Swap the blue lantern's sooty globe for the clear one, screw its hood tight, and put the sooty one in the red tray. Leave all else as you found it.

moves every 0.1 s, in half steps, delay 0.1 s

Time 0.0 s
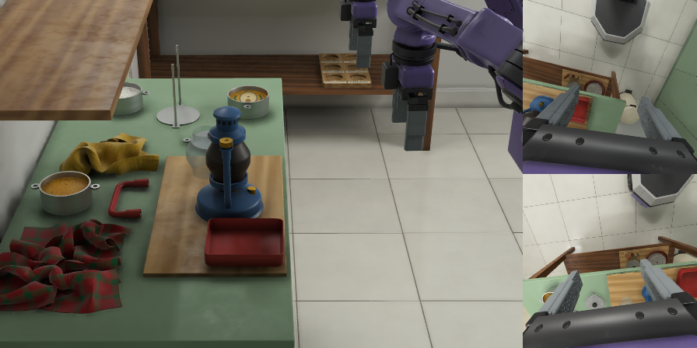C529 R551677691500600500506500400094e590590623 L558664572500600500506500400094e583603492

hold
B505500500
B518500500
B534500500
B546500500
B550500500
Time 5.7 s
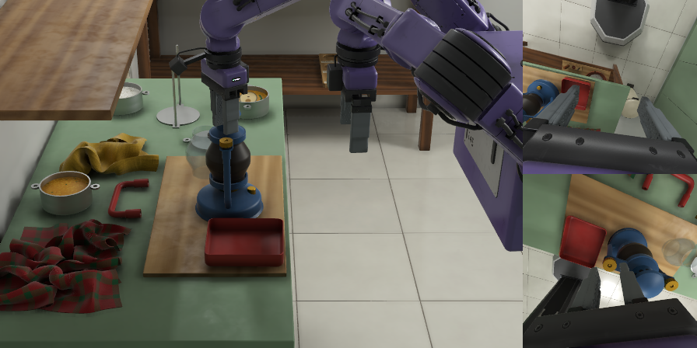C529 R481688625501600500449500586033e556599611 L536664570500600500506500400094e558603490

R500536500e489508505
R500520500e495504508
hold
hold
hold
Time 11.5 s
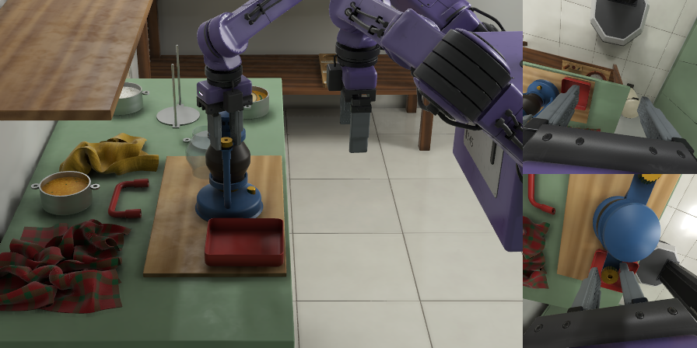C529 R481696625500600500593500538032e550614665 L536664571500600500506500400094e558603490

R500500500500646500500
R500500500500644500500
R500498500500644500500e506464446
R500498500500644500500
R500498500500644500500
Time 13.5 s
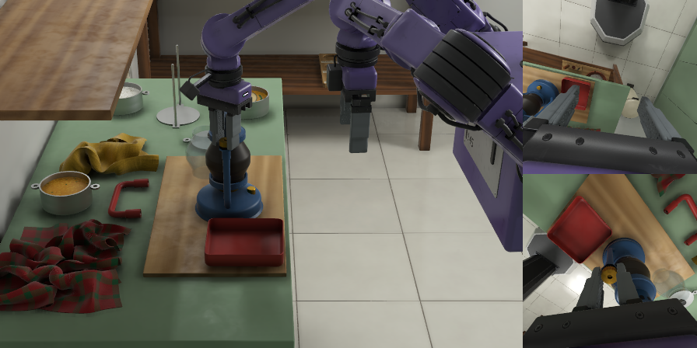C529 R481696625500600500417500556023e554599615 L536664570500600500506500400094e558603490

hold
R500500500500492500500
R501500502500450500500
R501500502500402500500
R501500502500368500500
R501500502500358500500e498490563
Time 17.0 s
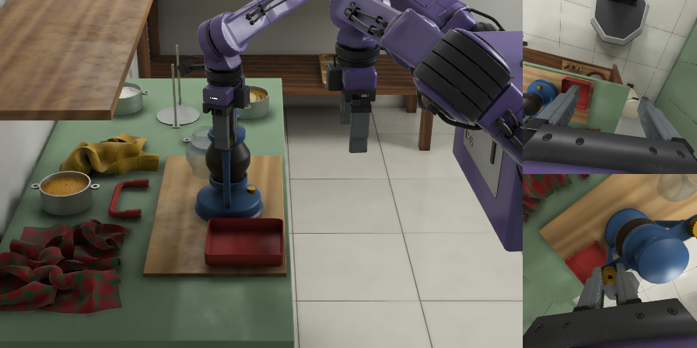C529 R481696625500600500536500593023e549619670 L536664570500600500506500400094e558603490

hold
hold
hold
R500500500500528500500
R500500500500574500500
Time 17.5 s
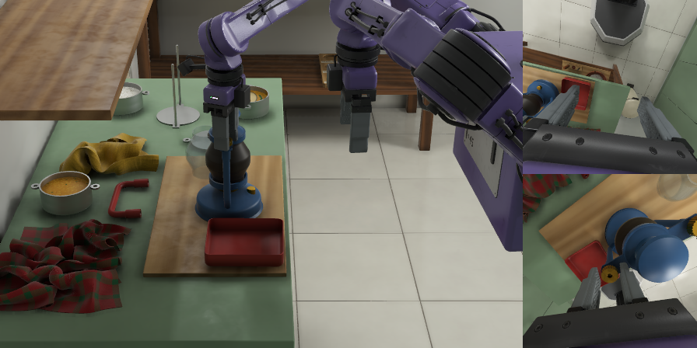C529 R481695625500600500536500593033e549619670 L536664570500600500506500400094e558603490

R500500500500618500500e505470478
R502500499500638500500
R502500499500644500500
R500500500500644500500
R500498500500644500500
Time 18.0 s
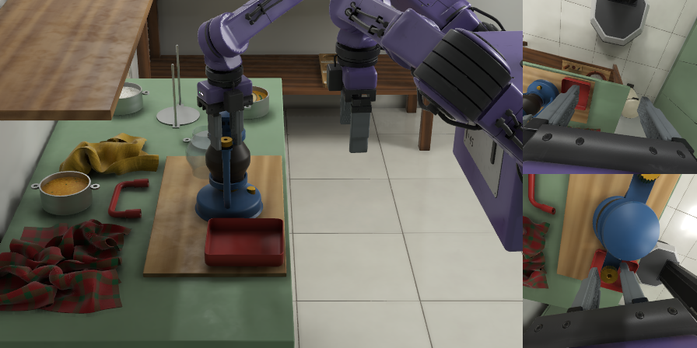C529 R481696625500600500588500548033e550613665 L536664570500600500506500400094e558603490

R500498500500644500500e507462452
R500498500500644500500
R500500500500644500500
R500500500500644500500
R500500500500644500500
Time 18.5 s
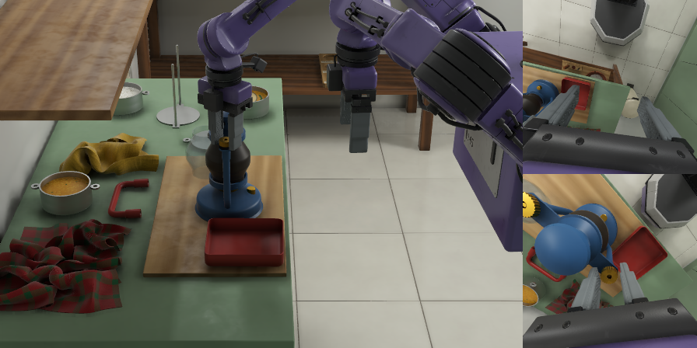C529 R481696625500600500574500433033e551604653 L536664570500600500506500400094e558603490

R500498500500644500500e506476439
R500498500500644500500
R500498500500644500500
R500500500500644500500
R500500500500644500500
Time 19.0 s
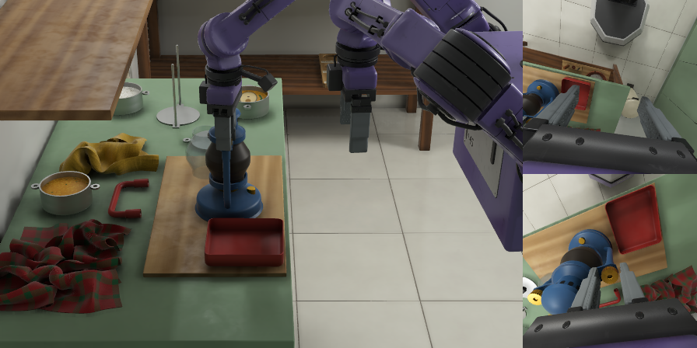C529 R481695625500600500472500404033e553598639 L536664570500600500506500400094e558603490

R500500500500644500500
R500500500500644500500
R500500500500644500500e502502444
R500500500500644500500
R500500500500644500500
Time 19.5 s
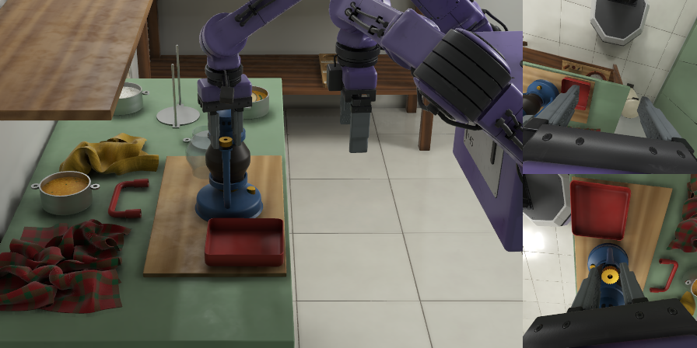C529 R481695625500600500401500484033e553598624 L536664570500600500506500400094e558603490

R502500499500618500500
R502500499500570500500
R500500500500526500467
hold
R501500502500500500500
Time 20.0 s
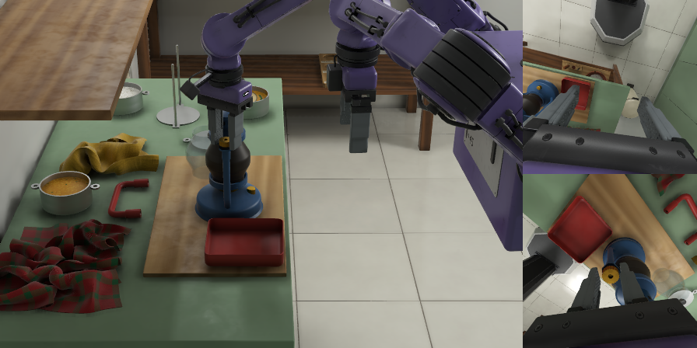C529 R481695625500600500417500556025e554599616 L536664570500600500506500400094e558603490

hold
R501500502500474500500
R501500502500426500500
R501500502500382500500
R501500502500360500500
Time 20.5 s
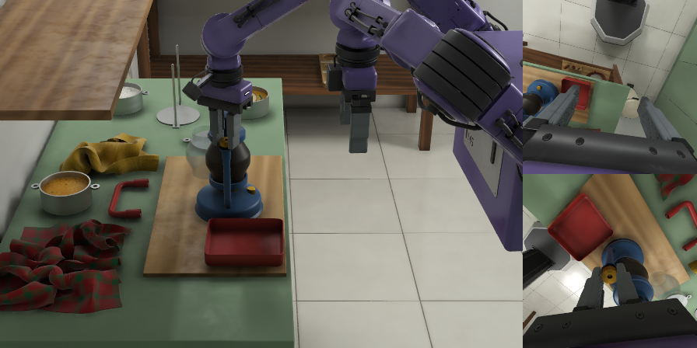C529 R481695625500600500413500549023e554599617 L536664570500600500506500400094e558603490

R501500502500356500500
R500500500500356500500
R500500500500356500500
R500500500499356498500
R500500500499356498500e494510575
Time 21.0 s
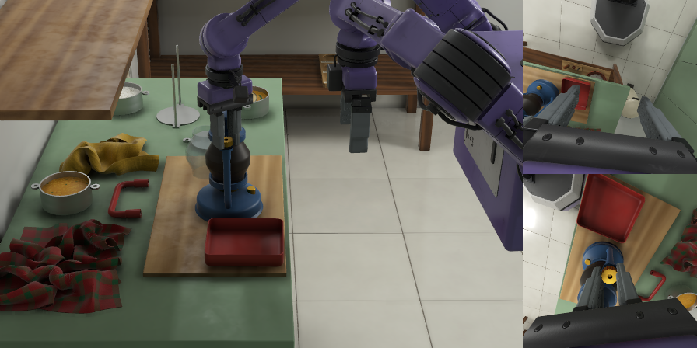C529 R481695625500600501421500438023e553597630 L536664570500600500506500400094e558603490

R500500500499356498500
R500500500499354498500
R500500500499354498500
R500500500500356500500
R500500500500356500500
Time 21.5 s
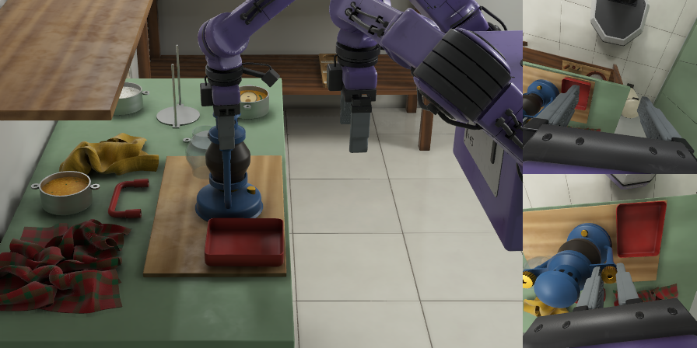C529 R481695625500600500522500402023e552600645 L536664571500600500506500400094e558603490

R500500500500356500500e495536565
R500500500499356498500
R500500500499356498500
R500500500497356499500
R500500500497356499500
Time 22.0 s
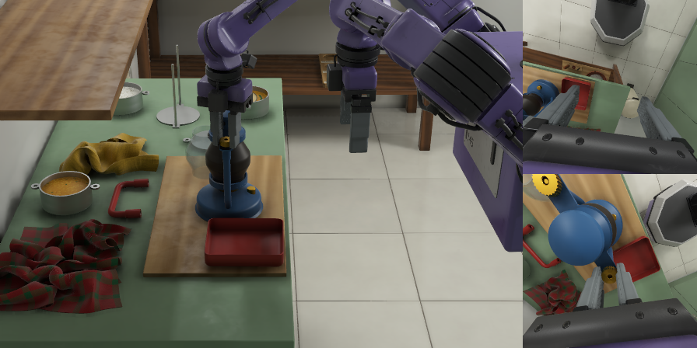C529 R481695625500600501597500477023e551608659 L536664571500600500506500400094e558603490

R500500500499356498500
R500500500500356500500e493544540
R500500500500356500500
R500500500500382500500
R500500500500430500500 L500500500
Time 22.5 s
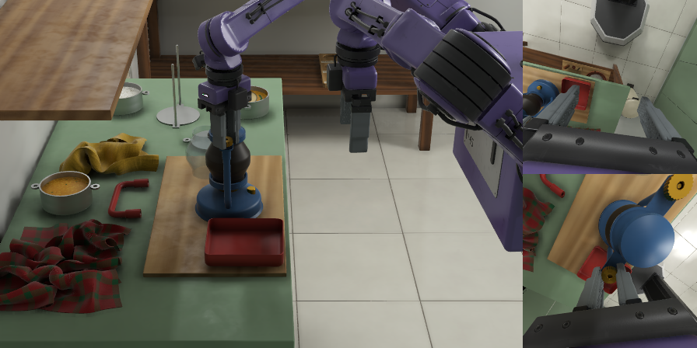C529 R481695625500600500563500578023e549617668 L536664570500600500506500400094e558603490

hold
hold
hold
R500500500500500500510
R500500500500500500509
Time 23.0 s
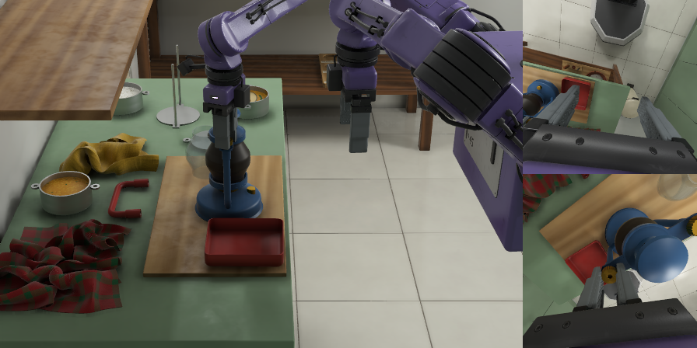C529 R481695625500600500536500593023e549619670 L536664570500600500506500400094e558603490

R500500500500508500500
R502500499500550500500
R502500499500598500500e504476483
R502498499500632500500
R500498500500642500500
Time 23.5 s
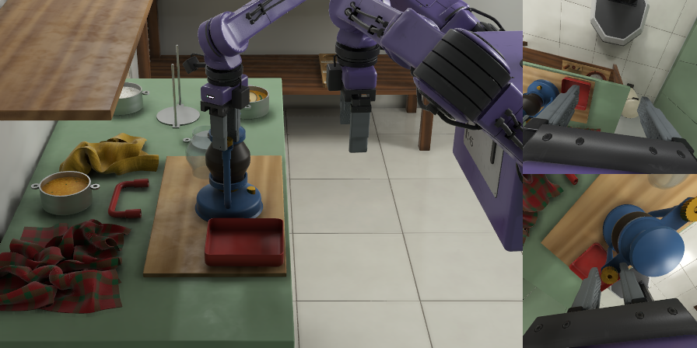C529 R481695625500600500551500586032e549617668 L536664571500600500506500400094e558603490

R500498500500644500500
R500500500500644500500e505460456
R500500500500644500500
R500500500500644500500
R500498500500644500500
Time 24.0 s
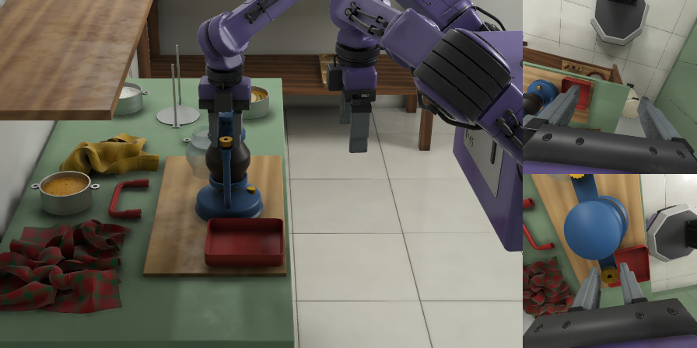C529 R481695625500600500598500483032e551608660 L536664570500600500506500400094e558603490

R500498500500644500500e506468443
R500498500500644500500
R500500500499644498500
R500500500499644498500
R500500500500644500500
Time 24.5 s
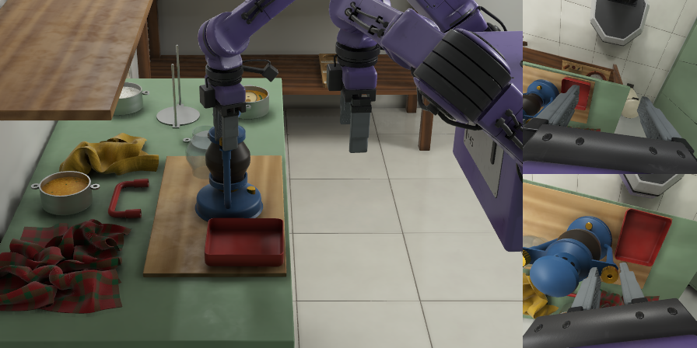C529 R481695625500600500527500404032e552600646 L536664570500600500506500400094e558603490

R500498500500644500500
R500500500500644500500
R500500500500644500500e504494440
R500500500500644500500
R500500500500644500500
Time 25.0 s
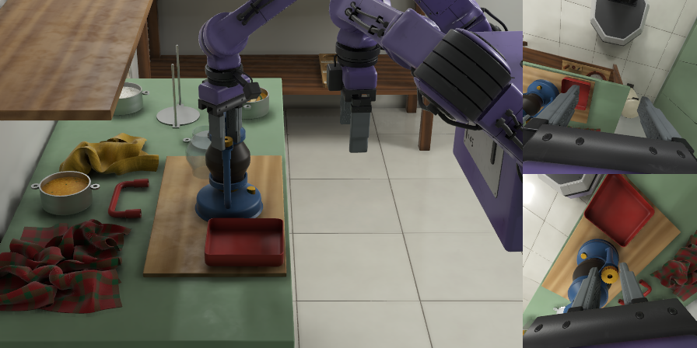C529 R481695625500600500425500434032e553597631 L536664570500600500506500400094e558603490

R501500502500644500500
R502500499500644500500
R502500499500644500500
R500500500500644500500
R500500500500636500500
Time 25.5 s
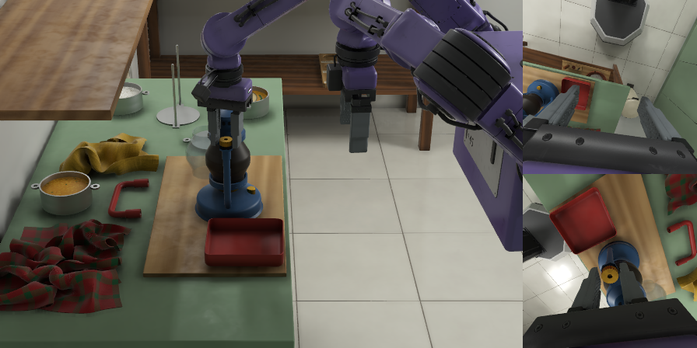C529 R481695625500600500408500539032e554598618 L536664570500600500506500400094e558603490

R500500500500594500500
R500500500500546500467
hold
R500500500500502500500
hold
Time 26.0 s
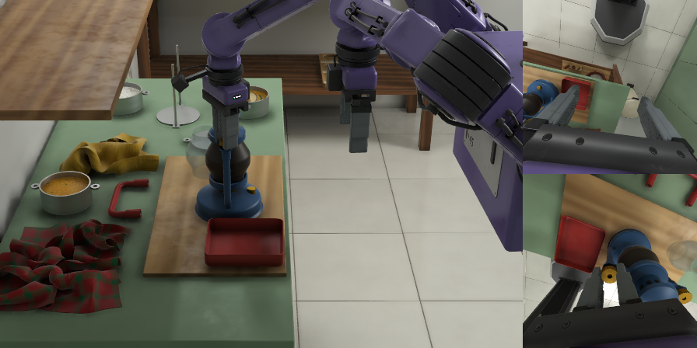C529 R481695625500600500450500586023e554600611 L536664570500600500506500400094e558603490

R500500500500492500500
R500500500500450500500
R500500500500402500500
R500500500500368500500
R500500500500358500500
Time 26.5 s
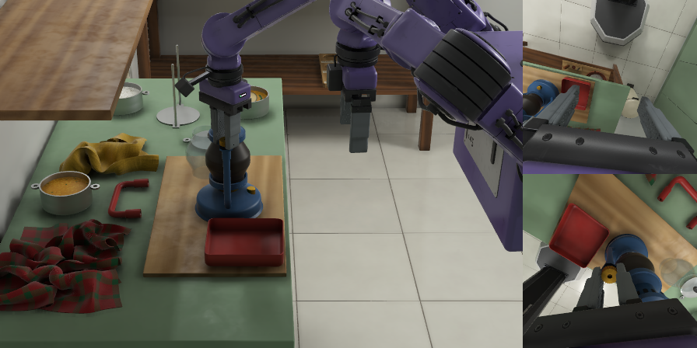C529 R481695625500600500422500562023e554600614 L536664570500600500506500400094e558603490

R500500500500356500500
R500500500500356500500
R500500500500356500500
R500500500500356500500
R500500500500354500500e496502572
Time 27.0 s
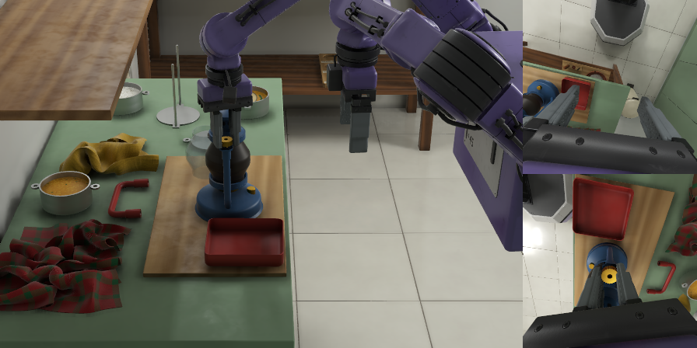C529 R481695625500600500410500457023e553597626 L536664570500600500506500400094e558603490

R500500500500354500500
R500500500499356498500
R500500500499356498500
R500500500500356500500
R500500500500356500500
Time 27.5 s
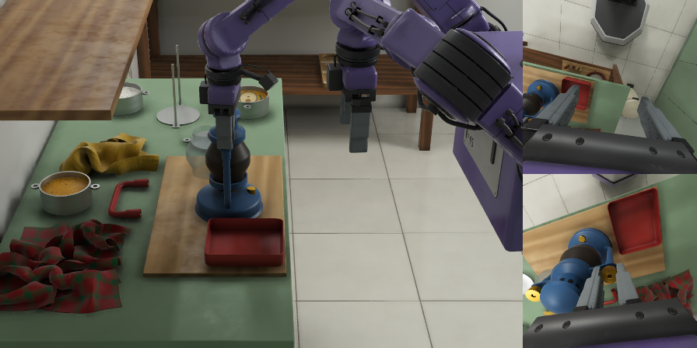C529 R481695625500600500500500400023e552599641 L536664570500600500506500400094e558603490

R500500500500356500500e494528568
R500500500500356500500
R501500502500356500500
R500500500500356500500
R500500500500356500500
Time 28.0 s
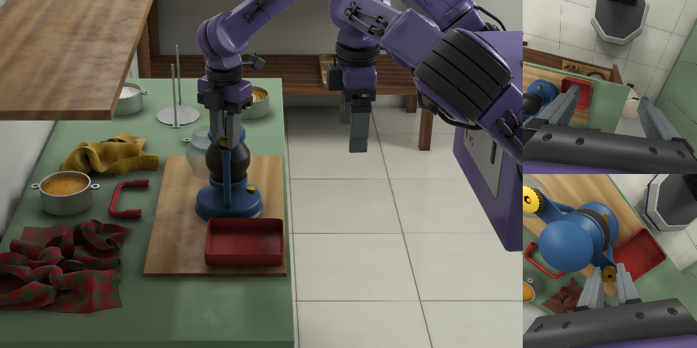C529 R481695625500600500590500456023e551605655 L536664570500600500506500400094e558603490

R500500500500356500500e493544552
R500500500500356500500
R500500500500356500500
R500500500500356500500
R500500500500364500500
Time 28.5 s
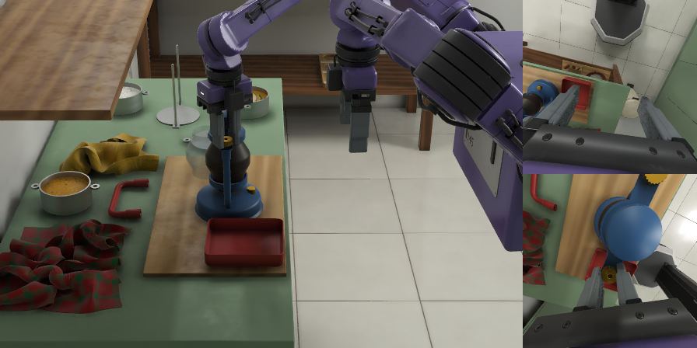C529 R481695625500600500579500562023e550614666 L536664571500600500506500400094e558603490

R500500500500406500500
R500500500500452500500
hold
hold
hold
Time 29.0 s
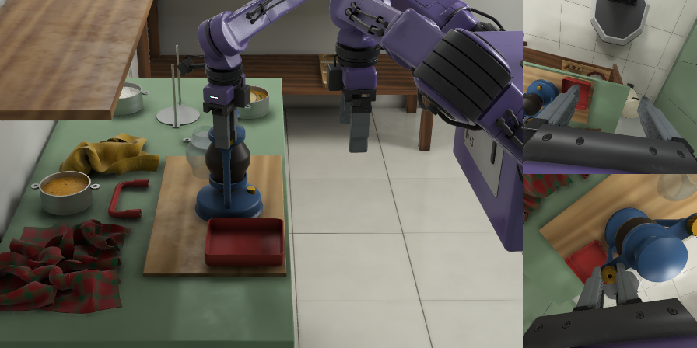C529 R481695625500600500536500593023e549619670 L536664570500600500506500400094e558603490

R500500500500502500510
R500500500500500500509e500506504
hold
R500500500500500500500
R501500502500508500500
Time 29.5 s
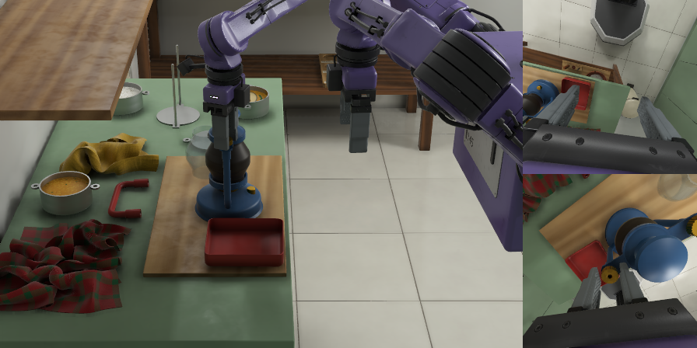C529 R481695625500600500536500593032e549619670 L536664571500600500506500400094e558603490

R500500500500550500500
R502500499500598500500
R501498497500632500500e505462471
R502498499500642500500
R500498500500644500500
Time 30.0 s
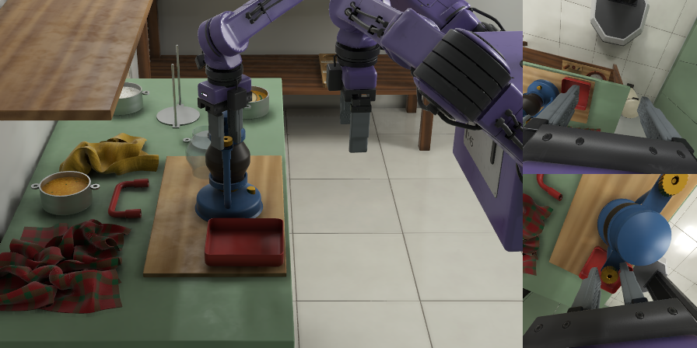C529 R481695625500600500582500557032e550615667 L536664570500600500506500400094e558603490

R498500501500644500500
R498500501500644500500e506460453
R500498500500644500500
R500498500500644500500
R502500499500644500500
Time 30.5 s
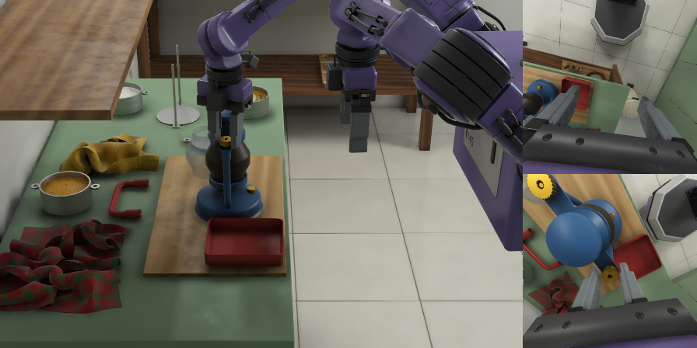C529 R481695625500600500587500451032e551606657 L536664570500600500506500400094e558603490

R500500500500644500500e506472439
R500500500500644500500
R500498500499644498500
R500498500500644500500
R500498500500644500500
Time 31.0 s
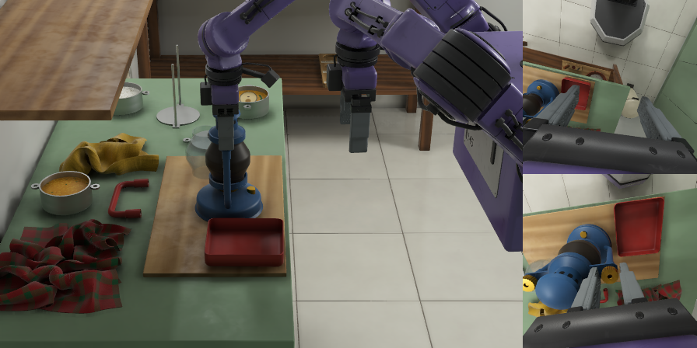C529 R481695625500600500494500400032e552599643 L536664570500600500506500400094e558603490

R500500500500644500500e505490437
R500500500500644500500
R500500500500644500500
R500500500500644500500
R502500499500644500500
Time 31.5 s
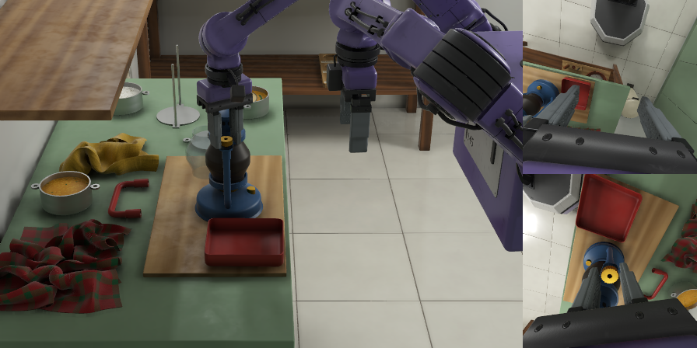C529 R481695625500600500412500452032e553597628 L536664571500600500506500400094e558603490

R502500499500644500500
R500500500500644500500
R500500500500644500500
R500500500500636500500
R500500500500594500500
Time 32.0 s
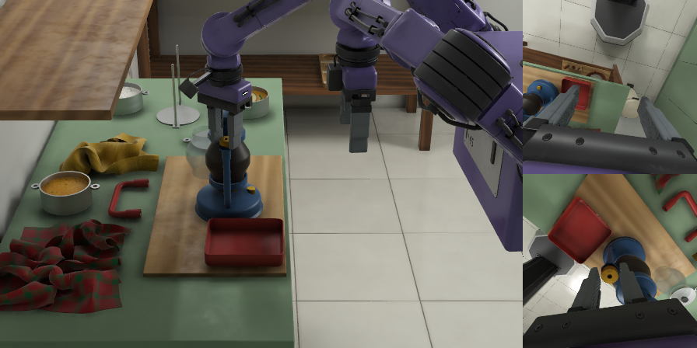C529 R481695625500600500426500567032e554599615 L536664570500600500506500400094e558603490

R500500500500548500467
hold
hold
hold
R501500502500490500500
R501500502500450500500
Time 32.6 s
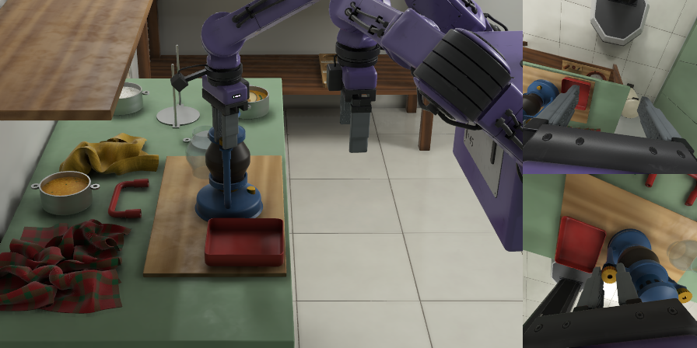C529 R481695625500600500450500587023e554601611 L536664570500600500506500400094e558603490

R501500502500402500500
R501500502500368500500
R501500502500358500500
R501500502500356500500
R501500502500356500500
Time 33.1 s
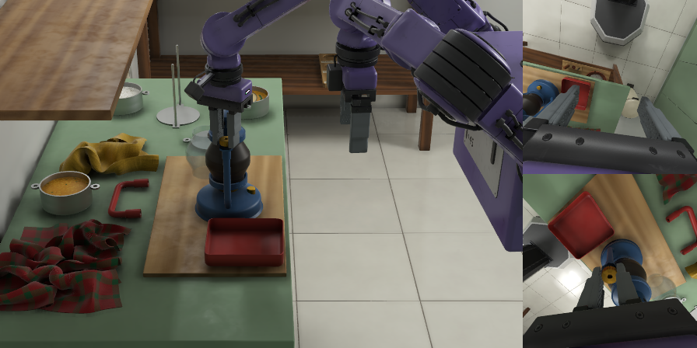C529 R481695625500600500410500544023e554598618 L536664570500600500506500400094e558603490

R500500500500356500500
R500500500500356500500e495498570
R500500500500354500500
R500500500499354498500
R500500500499356498500
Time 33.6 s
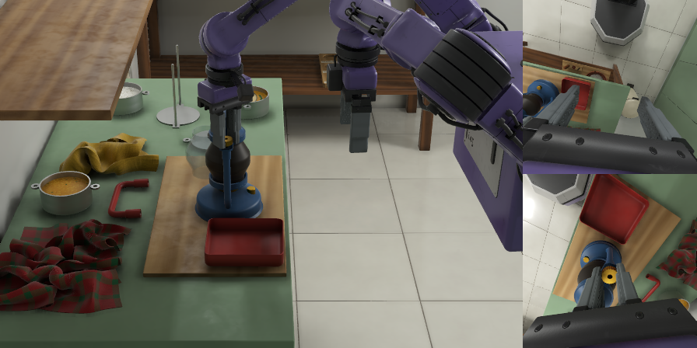C529 R481695625500600500429500430023e553597632 L536664570500600500506500400094e558603490

R500500500499356498500
R500500500500356500500
R500500500500356500500
R500500500500356500500e494530568
R500500500500356500500
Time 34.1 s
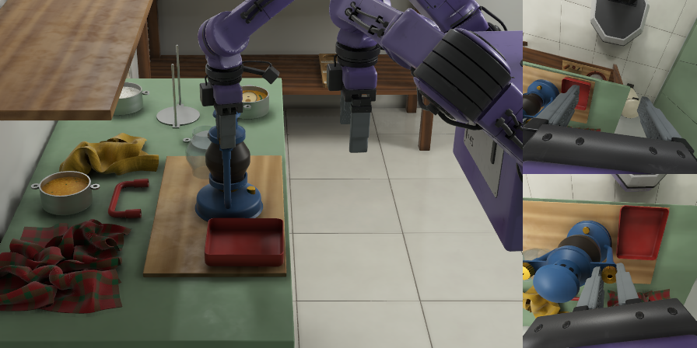C529 R481695625500600500522500402023e552600646 L536664570500600500506500400094e558603490

R500500500500356500500
R500500500500356500500
R500500500500356500500
R500500500500356500500e490544551
R500500500500356500500
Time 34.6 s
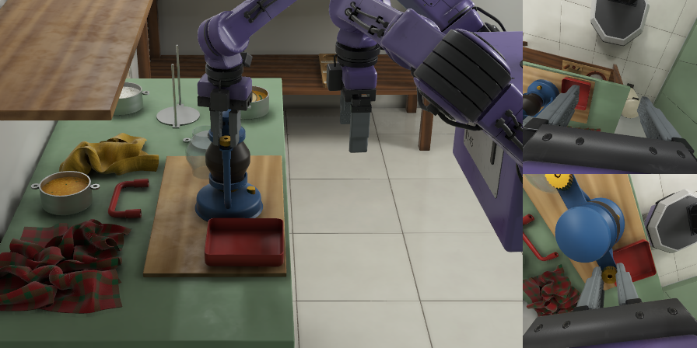C529 R481695625500600500599500488023e551608660 L536664571500600500506500400094e558603490

R500500500499356498500
R500500500500356500500
R502498499500364500500
R502486499500406500500
R500474500500452500500e503508512
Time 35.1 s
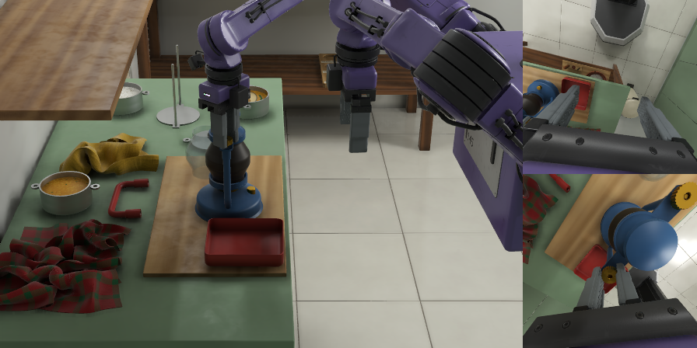C529 R481695625500600500555500584023e549617669 L536664570500600500506500400094e558603490

R500476500
hold
R502496499
hold
hold
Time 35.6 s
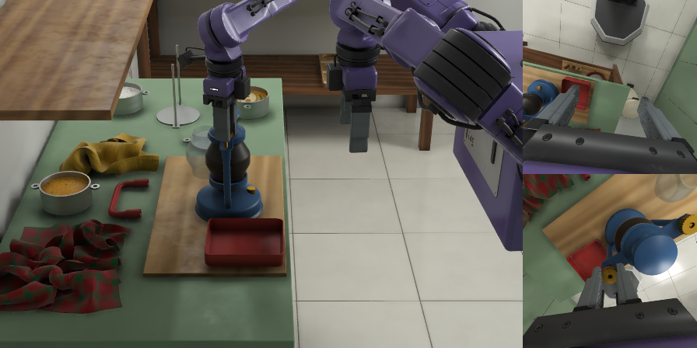C529 R481691625500600500536500593023e550618670 L536664570500600500506500400094e558603490

R487492487500530500500
R473488472500560500500
R455492453500596500500
R444506439500618500500
R437518432500630500500e454500396
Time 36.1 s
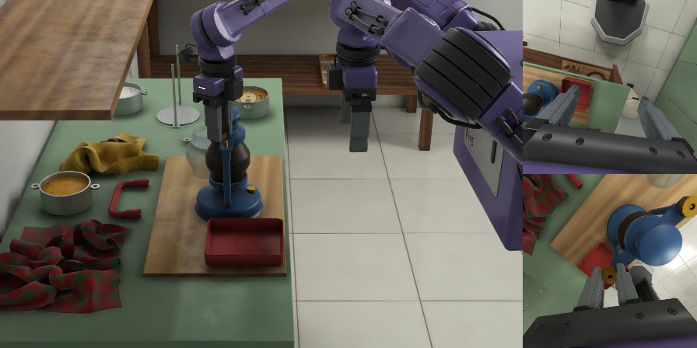C529 R477690621500600500563500578023e547615663 L536664571500600500506500400094e558603490

R435528433501634502500e455516393
R441542438501636502500e459528400
R446556447499636503500
R456572454499636503500
R465582465499636503500
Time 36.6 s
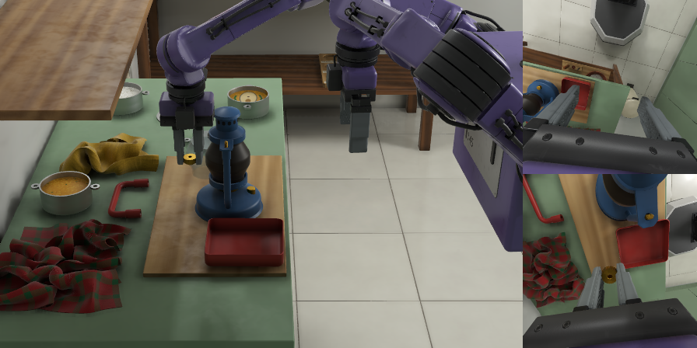C529 R464697607501600500599499486023e537619640 L536664570500600500506500400094e558603490

R475592473500636500500
R481594481500636500500
R486598485500636500500
R489596490501634502500
R493594493501632502500
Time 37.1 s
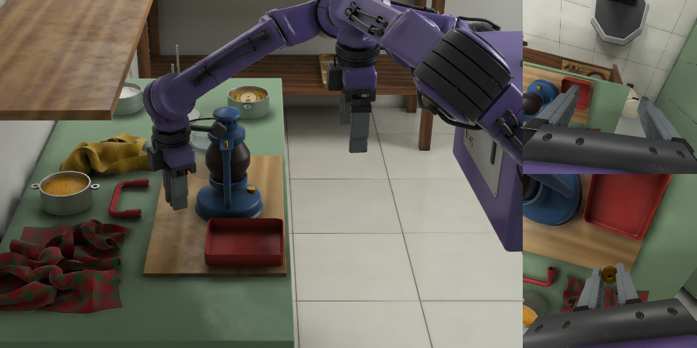C529 R458717601501600500537500407023e532631625 L536664570500600500506500400094e558603490

R495590496499624503500
R497578499499606503500
R500566500500582500500
R500550500500548500500
R502538499500522500500
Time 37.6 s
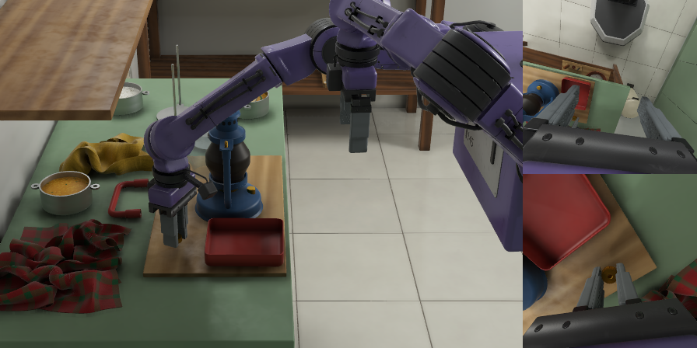C529 R457736600500600500451500413023e530644619 L536664570500600500506500400094e558603490

R500522500
hold
hold
hold
hold
